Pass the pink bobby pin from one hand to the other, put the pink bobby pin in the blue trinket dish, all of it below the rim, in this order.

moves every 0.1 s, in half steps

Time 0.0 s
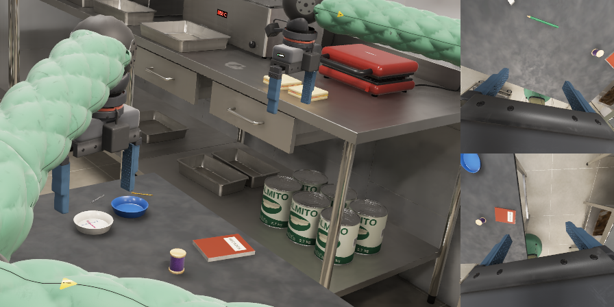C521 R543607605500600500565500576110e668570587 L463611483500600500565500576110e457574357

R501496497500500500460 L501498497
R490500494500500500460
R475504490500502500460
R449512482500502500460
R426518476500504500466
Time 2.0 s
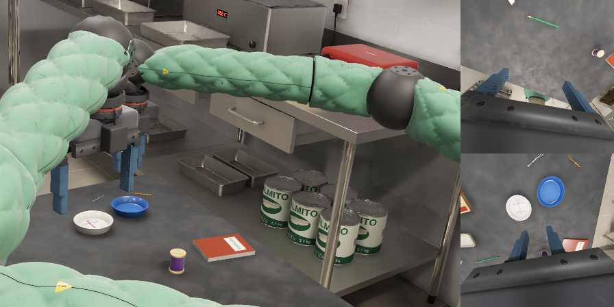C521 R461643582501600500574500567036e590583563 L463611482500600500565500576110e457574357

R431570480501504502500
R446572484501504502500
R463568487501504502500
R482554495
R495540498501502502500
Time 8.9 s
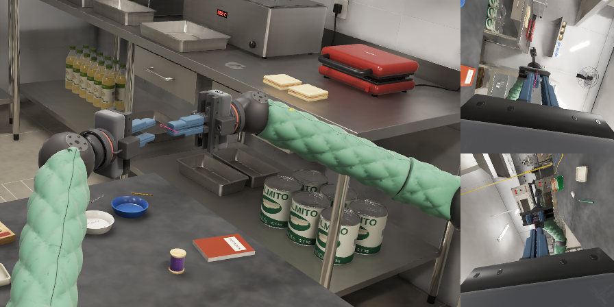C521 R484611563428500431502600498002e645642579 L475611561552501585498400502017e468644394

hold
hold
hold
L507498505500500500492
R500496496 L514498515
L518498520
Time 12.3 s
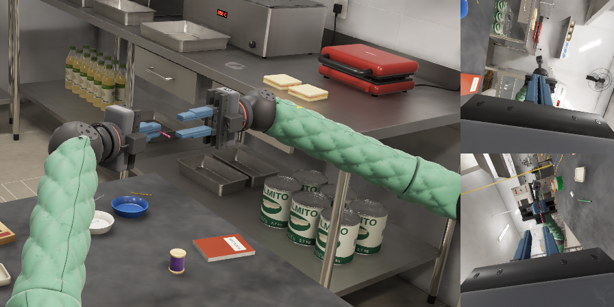C521 R489610567427500431502600498024e650642580 L477615571553512584509401508002e468637403

R559476554e528488509 L487530537480502532500
R556472548e524484508 L487532537480504532500
R547470542e514486506 L486532536480504532500
R534476528e504492503 L487530533481502534500
R521480516 L487532533481502534500
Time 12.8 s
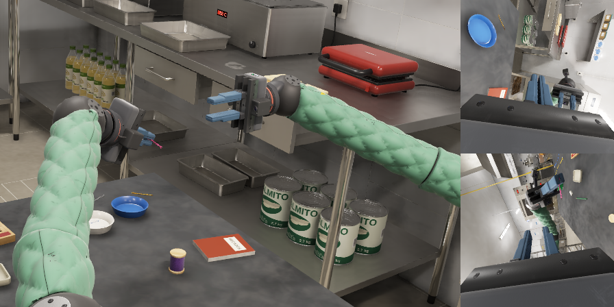C521 R502604580427500431502600498024e659638582 L473624582548541578537410524002e469621415

R512486507 L486532536479502535500
R507492501 L488534535478502533500
L490532534480502532500e535450577
R501496497 L487534533481502534500
L486534531481504534500
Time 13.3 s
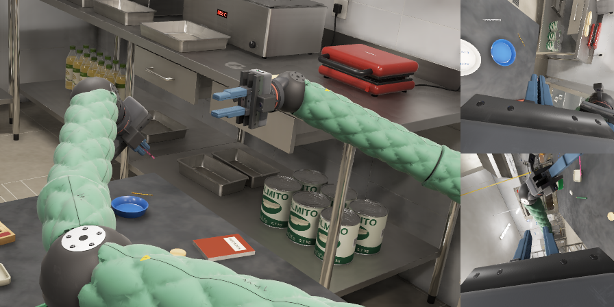C521 R504603581428500431502600498024e661637583 L470634592534566567562431537002e474607429

L488536530481504534500
L489538528481502534500
L489538528481502534500
L490538525481502534500
L491538522480502532500
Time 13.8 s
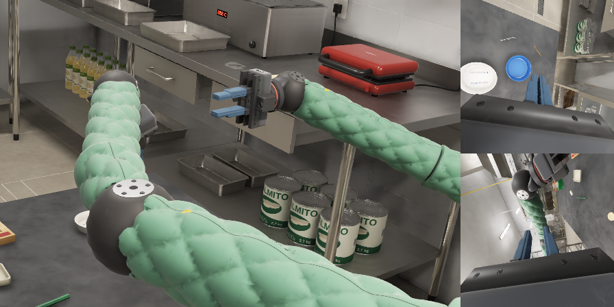C521 R504603581428500431502600498024e660637583 L466645600514584552580459545002e484599445

L489540519480502532500
L490542516481502534500
L490544511481504534500
L493544508481504534500e585512584
L495542504484502527500e578516571
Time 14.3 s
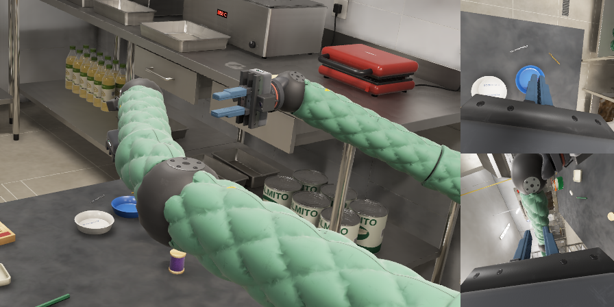C521 R504603581428500431502600498024e660637583 L463657605489593536588492547002e497597460

L498532501492500515500
L500520496
hold
R500496496 L501498493
hold
